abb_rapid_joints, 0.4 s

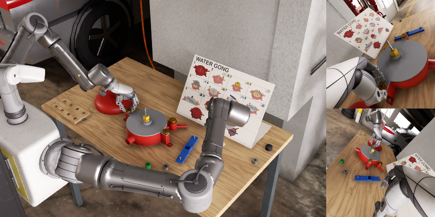R joints 47 79 -33 99 112 -73 -39, 613 -399 174, 0 1 -100, 39 92 0, 24, tips 15 23 122, 17 78 124, 7 47 80, -11 44 72. L joints 105 54 -128 118 29 -24 91, 615 99 79, 0 1 -100, -78 62 1, 18, tips 16 -34 134, 25 -68 135, 6 -69 135, -11 -46 61. Torso joints 676. Base. Camera -377 -1061 1273, 57 54 -62, 66 -75 -3
T_ROB_R: MoveAbsJ [47.0,78.5,-32.6,98.7,111.9,-72.5,-39.4], vmax, fine, tool0;
T_ROB_R: g_MoveTo 23.8;
T_ROB_R: Set_thumb [15.1,22.5,121.8];
T_ROB_R: Set_index [17.2,78.2,123.6];
T_ROB_R: Set_middle [6.9,46.8,80.2];
T_ROB_R: Set_ring [-10.7,43.9,71.5];
T_ROB_L: MoveAbsJ [104.7,54.3,-128.4,118.1,28.6,-23.9,91.0], vmax, fine, tool0;
T_ROB_L: g_MoveTo 18.2;
T_ROB_L: Set_thumb [15.8,-33.6,133.6];
T_ROB_L: Set_index [25.5,-67.5,135.1];
T_ROB_L: Set_middle [6.4,-68.6,135.0];
T_ROB_L: Set_ring [-10.8,-45.8,60.7];
Set_torso [676.3];
Set_base [0.0,0.0,0.0];

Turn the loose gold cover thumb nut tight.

T_ROB_R: MoveAbsJ [47.1,78.4,-32.7,98.5,111.8,-72.7,-39.4], vmax, fine, tool0;
T_ROB_R: Set_thumb [14.4,22.5,121.7];
T_ROB_R: Set_index [17.2,78.4,123.6];
T_ROB_R: Set_middle [6.9,46.8,80.3];
T_ROB_R: Set_ring [-10.7,43.9,71.6];
T_ROB_L: MoveAbsJ [107.8,47.4,-139.2,95.1,12.2,28.9,70.8], vmax, fine, tool0;
T_ROB_L: g_MoveTo 3.4;
T_ROB_L: Set_thumb [15.8,-53.3,126.8];
T_ROB_L: Set_index [23.7,-58.4,132.0];
T_ROB_L: Set_middle [6.2,-57.7,130.4];
T_ROB_L: Set_ring [-10.8,-46.5,59.9];
Set_torso [675.5];
Set_base [0.0,0.1,0.0];
